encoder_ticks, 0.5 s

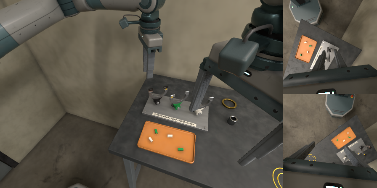R joints 95 24 -68 92 -84 113 -110, 613 -106 289, 0 0 -100, 0 100 0, 128. L joints 103 41 -94 96 100 -94 44, 631 243 206, -1 0 -100, 18 98 0, 36. Torso joints 701. Camera 398 -190 552, 31 65 -69, 90 -43 0
3128,2318,1271,3093,1087,3339,798,128,3217,2517,982,3137,3186,980,2553,36,701

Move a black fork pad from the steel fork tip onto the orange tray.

3128,2318,1271,3094,1088,3339,799,128,3183,2506,975,3142,3155,1010,2537,36,701
